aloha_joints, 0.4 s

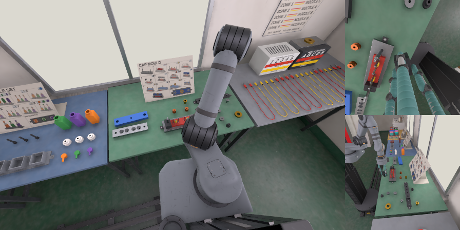R joints -13 45 35 134 -5 13 -14, 442 -105 147, -1 0 -100, -32 -95 0, 47. Torso joints 872. Base. Head -8 57. Camera 10 159 893, 54 -7 -84, -13 -99 0
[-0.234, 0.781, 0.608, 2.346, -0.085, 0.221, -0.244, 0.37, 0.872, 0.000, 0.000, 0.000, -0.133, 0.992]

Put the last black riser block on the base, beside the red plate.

[-0.190, 0.663, 0.541, 2.315, -0.091, 0.336, -0.522, 0.29, 0.872, 0.000, 0.000, 0.000, -0.134, 0.992]
